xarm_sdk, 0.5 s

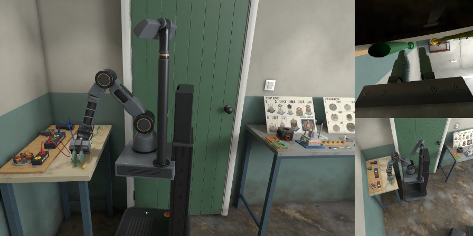R 380 191 33, -13 86 -50, -99 -15 0, 22. Base. Camera -180 1186 631, 4 -95 -32, -100 -6 5
arm.set_servo_cartesian([380.2, 191.2, 33.3, 179.9, 60.0, -81.5])
arm.set_gripper_position(195)
base.move(0.0, 0.0, 0.0)

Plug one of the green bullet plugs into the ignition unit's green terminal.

arm.set_servo_cartesian([380.4, 191.5, 22.5, 180.0, 59.9, -81.4])
arm.set_gripper_position(4)
base.move(0.1, 0.0, 0.0)
